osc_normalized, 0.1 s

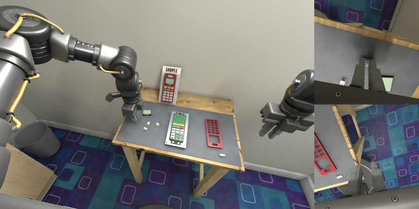R 447 -318 111, 0 0 -100, -13 -99 0, 18. L 506 180 18, 0 0 -100, 100 -3 0, 9. Base. Camera 129 13 540, 67 11 -73, 17 -99 0

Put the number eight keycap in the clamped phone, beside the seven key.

[0.000, 0.000, 0.000, 0.000, 0.000, 0.000, 0.67, 0.001, 0.000, 0.005, 0.000, 0.000, 0.000, 0.90, 0.000, 0.000, 0.000]
